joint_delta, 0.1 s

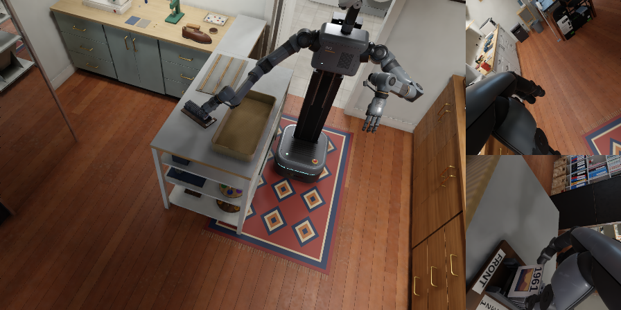R joints 16 46 -1 62 4 -61 19, 528 -697 88, -31 -43 -85, 85 -53 -4, 29, tips 17 14 124, 26 76 125, 6 43 70, -13 41 62. L joints 45 60 -23 124 54 -96 52, 570 207 380, 0 0 -100, -100 0 0, 96, tips 17 13 122, 29 -106 123, 6 -107 125, -18 -107 121. Torso joints 734. Base. Camera 1910 -186 1583, -59 -13 -79, -29 96 6

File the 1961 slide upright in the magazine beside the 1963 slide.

R467493511530471525537486t501504500i500497500m500500501r500500500 L500500500501500500500500 B500500500
